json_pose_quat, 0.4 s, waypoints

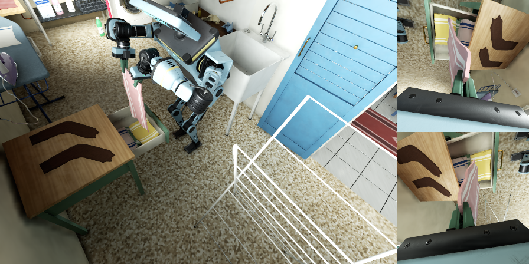R 480 -42 1079, 29 26 -92, -95 0 -30, 4. L 479 92 1073, 30 -32 -90, 95 1 31, 4. Base. Camera 787 897 1806, -43 -41 -81, -78 62 10
{"right": {"position": [0.480, -0.042, 1.079], "rotation": [0.200, -0.708, 0.678, -0.016], "gripper": 0.004}, "left": {"position": [0.479, 0.092, 1.073], "rotation": [0.223, 0.702, 0.676, -0.003], "gripper": 0.004}, "base": [0.000, 0.000, 0.000]}

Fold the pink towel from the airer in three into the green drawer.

{"right": {"position": [0.481, -0.041, 1.035], "rotation": [0.196, -0.708, 0.679, -0.012], "gripper": 0.006}, "left": {"position": [0.480, 0.093, 1.030], "rotation": [0.216, 0.702, 0.678, -0.002], "gripper": 0.003}}
